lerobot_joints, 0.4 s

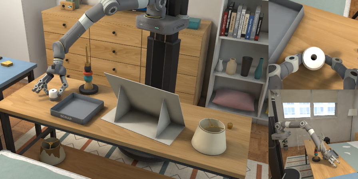R joints 10 83 -29 63 81 57 -42, 784 -214 45, 54 29 -79, 50 -86 2, 45, tips 0 -35 175, 30 109 169, 0 33 177, -30 110 169. Torso joints 831. Base. Camera 1821 1106 940, -72 -51 -47, -59 81 3
{"j1.pos": 10.5, "j2.pos": 82.8, "j3.pos": -29.2, "j4.pos": 63.4, "j5.pos": 80.5, "j6.pos": 57.0, "j7.pos": -41.9, "grip.pos": 30, "thumb_x.pos": 0.0, "thumb_y.pos": -35.3, "thumb_z.pos": 175.4, "index_x.pos": 30.3, "index_y.pos": 109.2, "index_z.pos": 169.0, "middle_x.pos": 0.0, "middle_y.pos": 33.0, "middle_z.pos": 177.4, "ring_x.pos": -30.3, "ring_y.pos": 109.6, "ring_z.pos": 168.9, "t1.pos": 830.9, "forward.pos": 0.0, "left.pos": 0.0, "turn_left.pos": 0.0}

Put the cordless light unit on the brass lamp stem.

{"j1.pos": 10.1, "j2.pos": 80.8, "j3.pos": -29.4, "j4.pos": 65.2, "j5.pos": 79.8, "j6.pos": 57.5, "j7.pos": -41.9, "grip.pos": 20, "thumb_x.pos": 0.0, "thumb_y.pos": -16.3, "thumb_z.pos": 170.4, "index_x.pos": 30.3, "index_y.pos": 99.4, "index_z.pos": 174.6, "middle_x.pos": 0.0, "middle_y.pos": 3.2, "middle_z.pos": 167.6, "ring_x.pos": -30.3, "ring_y.pos": 101.3, "ring_z.pos": 173.5, "t1.pos": 831.0, "forward.pos": 0.1, "left.pos": 0.0, "turn_left.pos": 0.0}
